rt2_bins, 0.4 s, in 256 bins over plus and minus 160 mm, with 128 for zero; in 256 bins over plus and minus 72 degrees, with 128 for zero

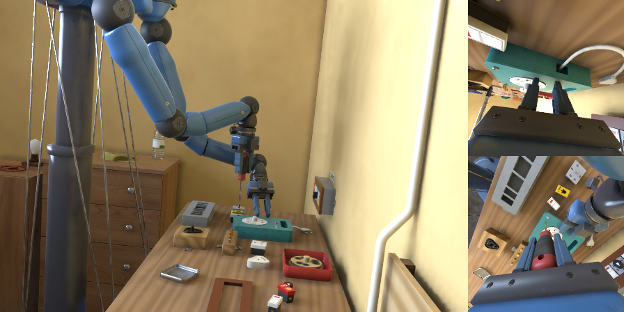R 443 158 213, 0 -1 -100, 66 75 0, 33. L 528 177 60, 20 -68 -70, 96 28 0, 29. Base. Camera 576 -1520 489, -10 99 -14, 99 11 9

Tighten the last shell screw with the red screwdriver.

0 130 109 129 128 129 208 255 128 128 128 128 128 128 176 128 128 128
